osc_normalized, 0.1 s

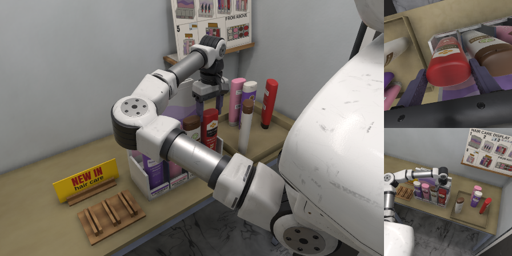R 666 -264 221, 0 0 -100, 20 98 0, 68. Base. Camera 181 352 701, 56 -61 -57, -74 -68 0

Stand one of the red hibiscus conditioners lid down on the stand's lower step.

[0.000, -0.001, 0.006, 0.000, 0.000, 0.000, -0.40, 0.000, 0.000, 0.000]
